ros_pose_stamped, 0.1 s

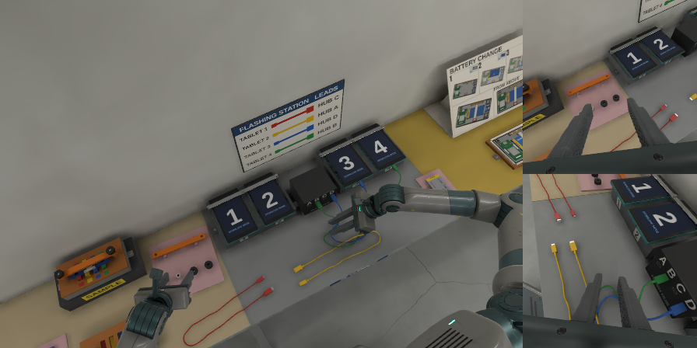R 577 -125 912, 29 58 -77, 89 -45 0, 27. L 578 392 1113, 58 -25 -78, -39 -92 0, 60. Base. Camera 110 217 2179, 52 -14 -84, -43 -90 -11
right_pose: {position: {x: 0.5770, y: -0.1254, z: 0.9125}, orientation: {x: -0.799, y: -0.494, z: -0.292, w: 0.179}}
right_gripper: {position: 0.0274}
left_pose: {position: {x: 0.5781, y: 0.3921, z: 1.1127}, orientation: {x: 0.924, y: -0.186, z: 0.326, w: 0.067}}
left_gripper: {position: 0.0604}
base: {forward: 0.0000, left: 0.0000, turn_left: 0.000}

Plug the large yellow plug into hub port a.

right_pose: {position: {x: 0.5592, y: -0.0836, z: 0.9059}, orientation: {x: -0.738, y: -0.582, z: -0.269, w: 0.211}}
right_gripper: {position: 0.0304}
left_pose: {position: {x: 0.5780, y: 0.3921, z: 1.1127}, orientation: {x: 0.924, y: -0.186, z: 0.326, w: 0.067}}
base: {forward: 0.0001, left: 0.0000, turn_left: 0.000}
